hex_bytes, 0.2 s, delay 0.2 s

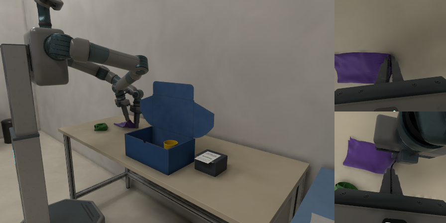R -305 443 1647, 19 96 20, 72 0 -70, 2. L -245 513 1685, -8 100 -1, 72 5 -70, 9. Base. Camera 528, 0 23 97, 100 0 0

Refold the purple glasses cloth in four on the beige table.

800800800800800800FA5800800800800800800ECD800800800
